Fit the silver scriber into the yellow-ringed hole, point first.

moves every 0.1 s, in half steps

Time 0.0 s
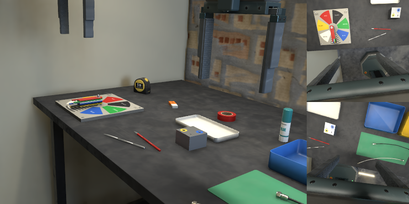C516 R539529395500600500566500425128e547471310 L448514468500600500566500425128e367464491

R498498498 L498498498500500500490
L507506495500504502500
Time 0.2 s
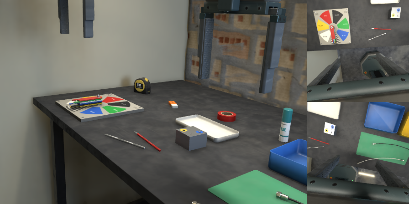C516 R539529395500600500566500425128e547471310 L448514468500600500566500425118e367464491

L519520488500510502481
L536540477499520506500
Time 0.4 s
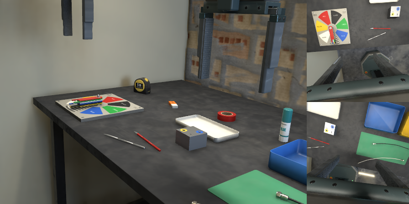C516 R539529395500600500566500425128e547471311 L449516467499600500564500423107e369464491

L553558467499530508490
L562572460501538510500
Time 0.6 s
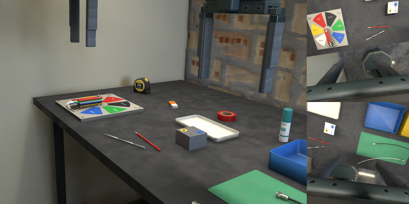C516 R539529395500600500566500425128e547471311 L454521465496600499556502417097e375466491

L568576458501542510490
L564576460501544512500
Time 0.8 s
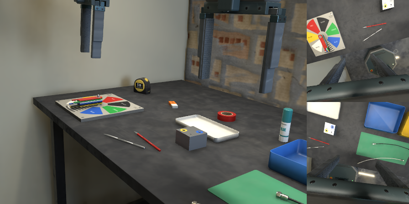C516 R539529395500600500566500425128e547471311 L460528461493600500546504411087e383468490

L562576462499544512490
L558574463499544512500
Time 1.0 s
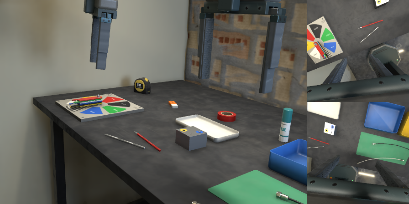C516 R539529395500600500566500425128e547471311 L465535458489599501534505406077e391472489

L555572467499544510489e589536475
L549570469499544510500e583530472
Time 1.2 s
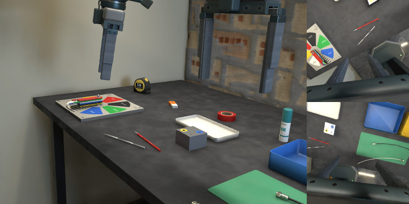C516 R539529395500600500566500425128e547471311 L470541456486599502521505402066e399475487

L547568472501544510490
L541566474501544512500
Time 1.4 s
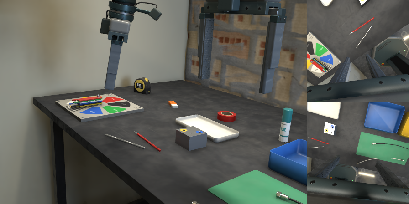C516 R539529395500600500566500425128e547471310 L474547453483598504508506401056e405477484

L539564476501544512490
L534562479499544512500
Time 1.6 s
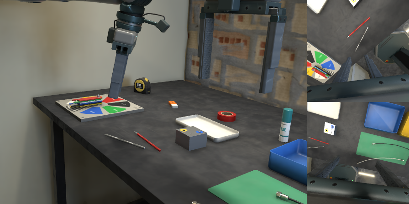C516 R539529395500600500566500425128e547471310 L477552451479598507495506400046e412480481

L530560481499544510490
L526556484499544510500
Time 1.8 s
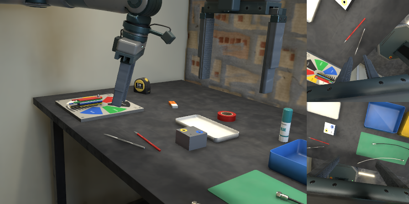C516 R540529395500600500566500425128e547471310 L480557450477597509482505402036e417483479

L521554486499544510500
L519552488501544512500
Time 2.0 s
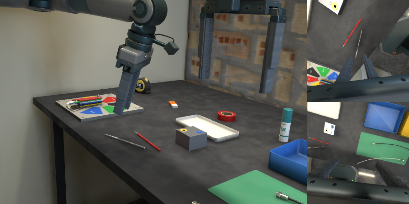C516 R539529395500600500566500425128e547471310 L482562449475596512470504405036e421485476

L515550489501544512500
L509546493501542510500
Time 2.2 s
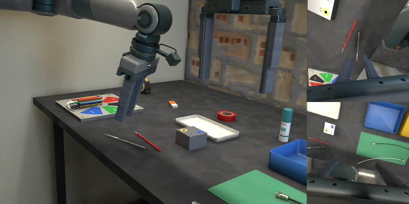C516 R539529395500600500566500425128e547471310 L483566448473595515458503409036e424488474

L505538494499536508500
L502528498499528506500
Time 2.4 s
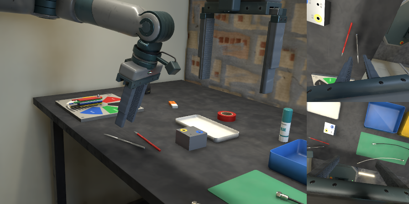C516 R540529395500600500566500425128e547471310 L484570448472594518448501414036e426490472

L500520498499520506500
L500510500500514502500
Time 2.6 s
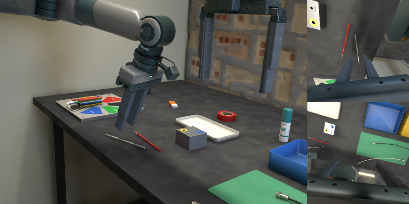C516 R539529395500600500566500425128e547471310 L484571447472594519443500417036e428491471

L498504500
hold
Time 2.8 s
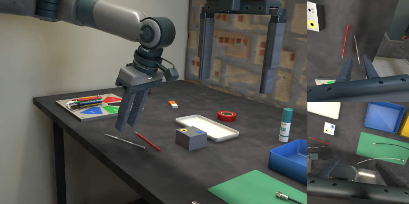C516 R540529395500600500566500425128e547471310 L484572447472594520442500419036e428491471

L496498500500500500500
hold
L498498500
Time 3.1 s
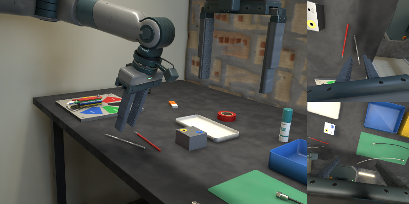C516 R539529395500600500566500425128e547471310 L484572447472594520442500419036e428491471

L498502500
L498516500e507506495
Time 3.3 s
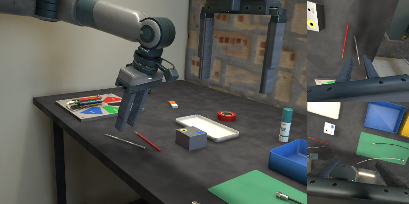C516 R540529395500600500566500425128e547471310 L484572448472594520442500419036e428491471

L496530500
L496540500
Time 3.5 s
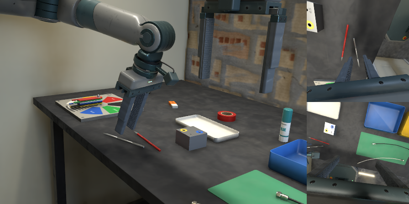C516 R539529395500600500566500425128e547471310 L484575448472594520442500419036e428492471

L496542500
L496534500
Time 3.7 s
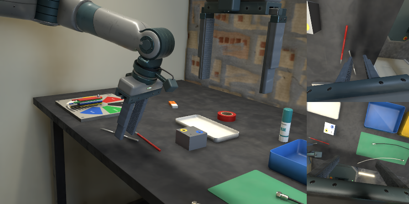C516 R540529395500600500566500425128e547471310 L484579448472594520442500419036e428494470

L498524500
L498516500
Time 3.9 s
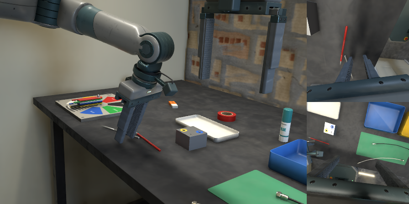C516 R540529395500600500566500425128e547471310 L484581448472594520442500419036e428495470

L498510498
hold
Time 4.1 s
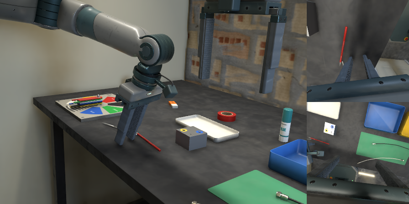C516 R539529395500600500566500425128e547471310 L484582447472594520442500419036e428496470

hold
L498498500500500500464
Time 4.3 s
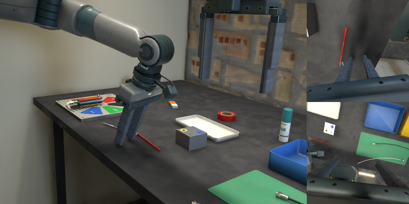C516 R540529395500600500566500425128e547471310 L484582447472594520442500419036e428496470

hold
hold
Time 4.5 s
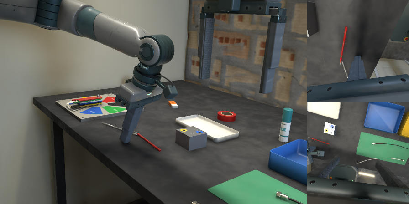C516 R539529395500600500566500425128e547471310 L484582447472594520442500419000e428496470

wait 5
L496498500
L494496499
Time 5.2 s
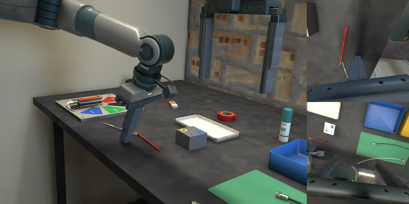C516 R540529395500600500566500425128e547471310 L484582447472594520442500419000e428496470

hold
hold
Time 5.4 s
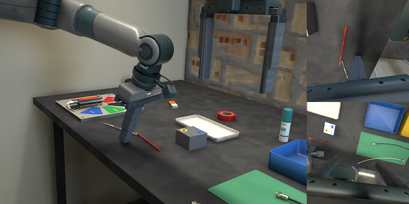C516 R539529395500600500566500425128e547471310 L483581447472594520442500419000e428496470

hold
L498496500500500500536
L498486504
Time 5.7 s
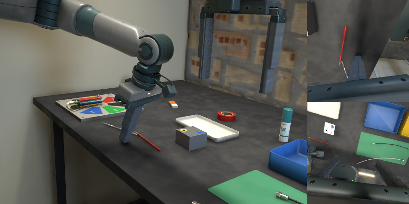C516 R539529395500600500566500425128e547471310 L483581447472594520442500419000e428496470

L495472512500502500500
L489460533
